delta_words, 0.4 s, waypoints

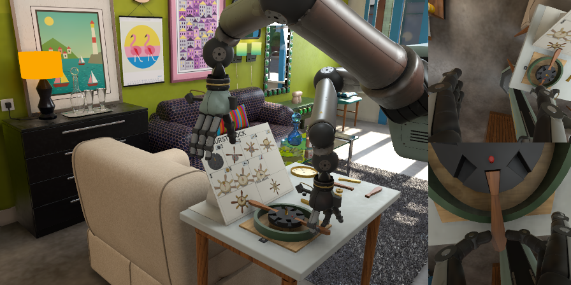R 336 603 1047, 3 100 3, 69 -5 72, 20, tips 0 -22 129, 23 92 138, 0 16 131, -23 93 137. L 10 290 933, 0 100 0, 56 0 83, 126, tips 0 76 145, 23 -74 147, 0 -74 147, -23 -74 147. Base. Camera 640, 0 29 96, 100 -1 0

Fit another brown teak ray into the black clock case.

R up 1 open 4t500497500i500501499m500502500r500501500 L right 0 B500500500
